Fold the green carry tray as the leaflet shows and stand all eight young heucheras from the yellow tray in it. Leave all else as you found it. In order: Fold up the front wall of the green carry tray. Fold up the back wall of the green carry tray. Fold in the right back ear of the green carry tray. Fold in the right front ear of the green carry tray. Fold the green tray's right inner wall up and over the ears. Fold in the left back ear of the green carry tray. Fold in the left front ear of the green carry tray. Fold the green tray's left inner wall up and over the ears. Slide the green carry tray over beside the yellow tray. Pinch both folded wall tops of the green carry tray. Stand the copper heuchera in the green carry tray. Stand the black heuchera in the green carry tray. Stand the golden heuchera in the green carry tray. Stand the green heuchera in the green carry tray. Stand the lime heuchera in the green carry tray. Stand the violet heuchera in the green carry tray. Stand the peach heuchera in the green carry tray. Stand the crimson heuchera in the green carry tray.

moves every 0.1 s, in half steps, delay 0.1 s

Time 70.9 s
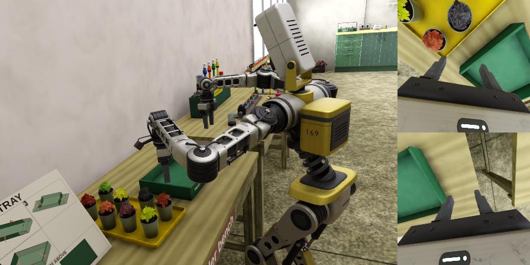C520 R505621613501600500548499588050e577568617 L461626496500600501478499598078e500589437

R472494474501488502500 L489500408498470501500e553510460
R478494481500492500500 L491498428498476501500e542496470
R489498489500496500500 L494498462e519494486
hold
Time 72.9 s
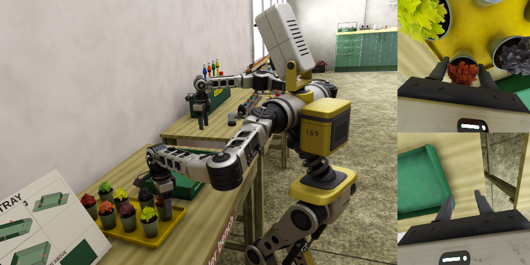C520 R500620609500600500542500591050e572568612 L460649481500600500461500592063e510588430

L500498500500500500497
hold
L500500500500500500497
hold
L500500500500500500497
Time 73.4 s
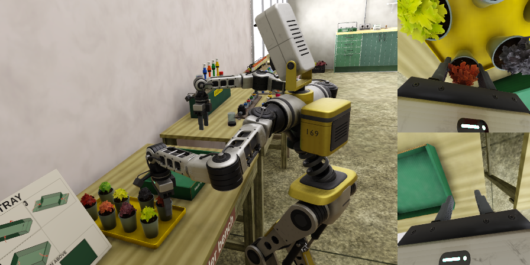C520 R500620609500600500542500591050e572568612 L460648481500600500461500592058e511588430

hold
L500496500
L500478500
L500456500
L500444500
L500446500
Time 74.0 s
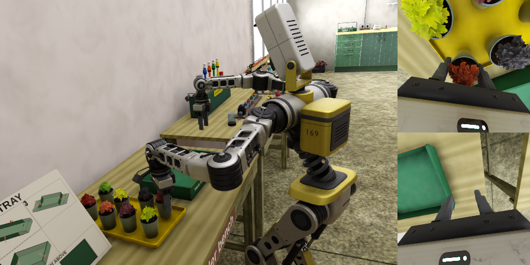C520 R500620609500600500542500591050e572568612 L460643481499600500461500592058e511588430

L500466500
hold
hold
hold
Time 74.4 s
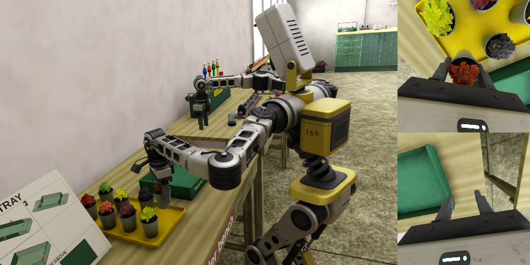C520 R500620609500600500542500591050e572568612 L460636481500600500461500592058e510587430

L501472520
L504448545
L510458574
L512484596
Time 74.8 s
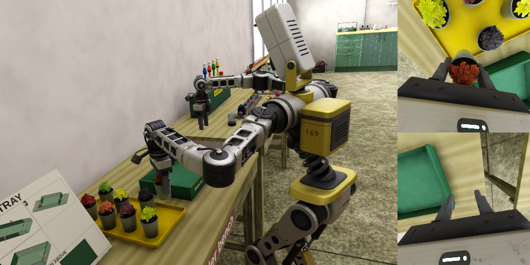C520 R500620609500600501542500591050e572568612 L460629488499600500461500592058e507586432

L512496605
L513500606
L515500606
L513500606
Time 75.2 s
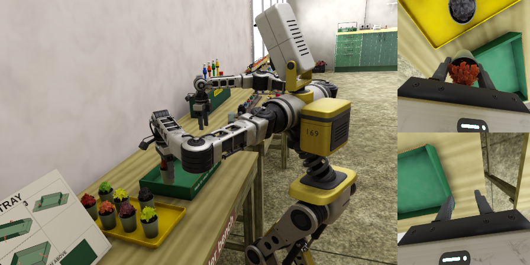C520 R500620609500600501542500591050e572568612 L463628511500600499461500592058e493581443

L513500606
L513500606e453472586
L513498606e458470590
L513498606e466472594
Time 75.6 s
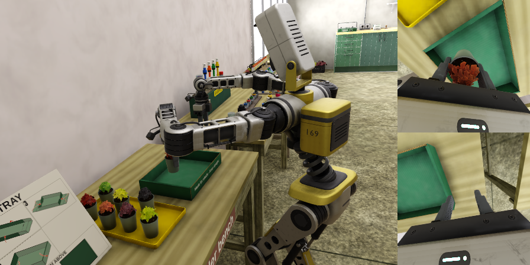C520 R500620609500600501542500591050e572568612 L466628535500600499461500592058e480576461

L513500606e473482597
L513500606e481484603
L514500604
L512500605
